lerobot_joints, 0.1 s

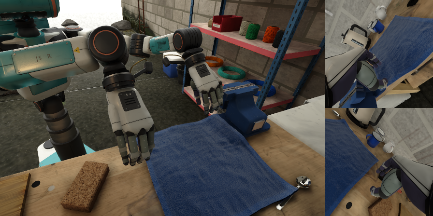R joints 108 19 -86 65 57 -90 66, 732 -126 269, -1 -9 -100, 91 -42 3, 45, tips 15 16 122, 21 75 123, 4 75 123, -12 77 120, -28 79 107. L joints 94 24 -62 55 69 -67 -15, 781 148 247, 18 13 -98, -79 61 -6, 44, tips 15 -16 122, 21 -75 123, 4 -75 123, -12 -77 120, -28 -79 107. Torso joints 274. Camera 915 -318 566, -44 69 -58, 84 55 2
{"right_j1.pos": 107.6, "right_j2.pos": 19.3, "right_j3.pos": -86.4, "right_j4.pos": 64.7, "right_j5.pos": 57.2, "right_j6.pos": -89.5, "right_j7.pos": 66.1, "right_grip.pos": 48, "right_thumb_x.pos": 15.0, "right_thumb_y.pos": 15.8, "right_thumb_z.pos": 122.1, "right_index_x.pos": 21.2, "right_index_y.pos": 75.4, "right_index_z.pos": 123.0, "right_middle_x.pos": 4.1, "right_middle_y.pos": 75.3, "right_middle_z.pos": 122.8, "right_ring_x.pos": -12.4, "right_ring_y.pos": 76.8, "right_ring_z.pos": 119.8, "right_little_x.pos": -27.7, "right_little_y.pos": 79.3, "right_little_z.pos": 106.9, "left_j1.pos": 94.4, "left_j2.pos": 23.9, "left_j3.pos": -62.2, "left_j4.pos": 54.5, "left_j5.pos": 68.9, "left_j6.pos": -66.6, "left_j7.pos": -15.0, "left_grip.pos": 48, "left_thumb_x.pos": 15.2, "left_thumb_y.pos": -15.9, "left_thumb_z.pos": 122.0, "left_index_x.pos": 21.1, "left_index_y.pos": -75.4, "left_index_z.pos": 123.0, "left_middle_x.pos": 4.1, "left_middle_y.pos": -75.2, "left_middle_z.pos": 122.8, "left_ring_x.pos": -12.4, "left_ring_y.pos": -77.0, "left_ring_z.pos": 119.7, "left_little_x.pos": -27.7, "left_little_y.pos": -79.3, "left_little_z.pos": 106.9, "t1.pos": 274.1}

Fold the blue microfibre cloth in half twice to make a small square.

{"right_j1.pos": 105.1, "right_j2.pos": 10.5, "right_j3.pos": -87.7, "right_j4.pos": 48.3, "right_j5.pos": 53.9, "right_j6.pos": -85.4, "right_j7.pos": 64.8, "right_grip.pos": 31, "right_thumb_x.pos": 16.0, "right_thumb_y.pos": 32.8, "right_thumb_z.pos": 119.1, "right_index_x.pos": 21.2, "right_index_y.pos": 66.4, "right_index_z.pos": 122.0, "right_middle_x.pos": 4.1, "right_middle_y.pos": 71.3, "right_middle_z.pos": 121.8, "right_ring_x.pos": -12.4, "right_ring_y.pos": 76.5, "right_ring_z.pos": 119.8, "right_little_x.pos": -27.6, "right_little_y.pos": 78.0, "right_little_z.pos": 106.9, "left_j1.pos": 94.0, "left_j2.pos": 19.5, "left_j3.pos": -61.6, "left_j4.pos": 46.1, "left_j5.pos": 70.3, "left_j6.pos": -63.0, "left_j7.pos": -24.2, "left_grip.pos": 32, "left_thumb_x.pos": 16.2, "left_thumb_y.pos": -32.9, "left_thumb_z.pos": 119.1, "left_index_x.pos": 21.1, "left_index_y.pos": -66.4, "left_index_z.pos": 122.0, "left_middle_x.pos": 4.1, "left_middle_y.pos": -71.2, "left_middle_z.pos": 121.8, "left_ring_x.pos": -12.4, "left_ring_y.pos": -76.7, "left_ring_z.pos": 119.7, "left_little_x.pos": -27.6, "left_little_y.pos": -78.0, "left_little_z.pos": 106.9, "t1.pos": 274.2}
